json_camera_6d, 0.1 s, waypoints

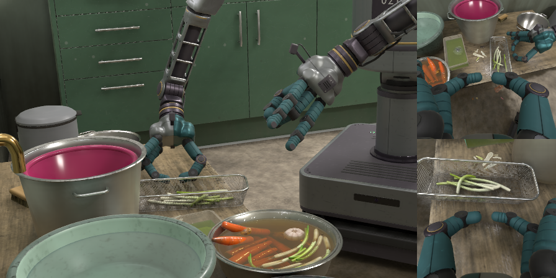R -107 135 1854, 7 86 -50, -100 3 -8, 24, tips 0 -28 208, 37 161 210, 0 25 210, -37 165 206. L 160 -50 1607, -77 62 16, -5 -30 95, 22, tips 0 27 208, 37 -164 207, 0 -23 211, -37 -164 207. Camera 985, -5 -95 -31
{"right": {"position": [-0.107, 0.135, 1.854], "rotation": [0.049, -0.502, -0.863, -0.997, 0.034, -0.076], "gripper": 0.024, "thumb": [0.000, -0.028, 0.208], "index": [0.037, 0.161, 0.210], "middle": [0.000, 0.025, 0.210], "ring": [-0.037, 0.165, 0.206]}, "left": {"position": [0.160, -0.050, 1.607], "rotation": [-0.637, -0.726, -0.258, -0.045, -0.299, 0.953], "gripper": 0.022, "thumb": [0.000, 0.027, 0.208], "index": [0.037, -0.164, 0.207], "middle": [0.000, -0.023, 0.211], "ring": [-0.037, -0.164, 0.207]}}

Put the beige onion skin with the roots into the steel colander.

{"right": {"position": [-0.080, 0.127, 1.874], "rotation": [0.034, -0.504, -0.863, -0.996, 0.050, -0.068], "gripper": 0.025, "thumb": [0.000, -0.027, 0.208], "index": [0.037, 0.166, 0.205], "middle": [0.000, 0.025, 0.210], "ring": [-0.037, 0.163, 0.207]}, "left": {"position": [0.160, -0.050, 1.607], "rotation": [-0.638, -0.726, -0.258, -0.047, -0.299, 0.953], "gripper": 0.022, "thumb": [0.000, 0.027, 0.208], "index": [0.037, -0.164, 0.207], "middle": [0.000, -0.023, 0.211], "ring": [-0.037, -0.164, 0.207]}}
